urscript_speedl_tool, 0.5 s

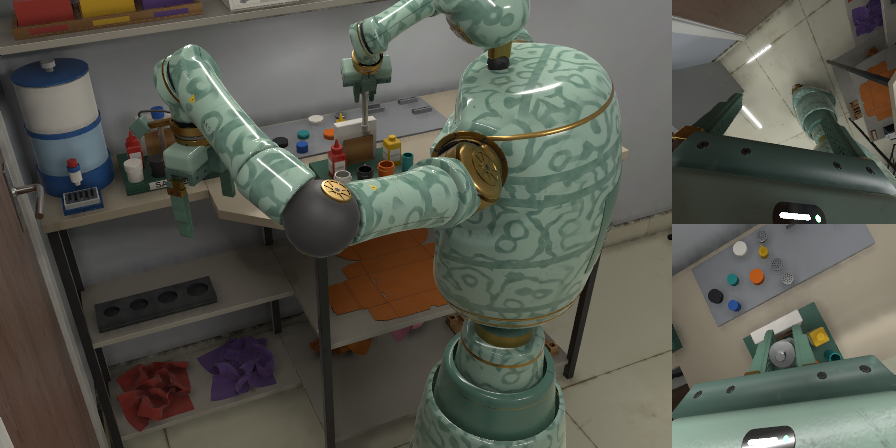R 48 678 1562, -4 86 51, 99 -2 11, 24. L -212 565 895, 0 100 0, 39 0 92, 110. Base. Camera 889, -2 56 83, 100 3 0

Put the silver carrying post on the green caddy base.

speedl(in_tool([-0.094, -0.002, 0.095, 0.00, 0.00, 0.00]), a=5) # right
rq_move(255) # right
speedl(in_tool([0.000, 0.000, 0.000, 0.00, 0.00, 0.00]), a=5) # left
rq_move(0) # left
set_base([0.000, 0.000, 0.000])
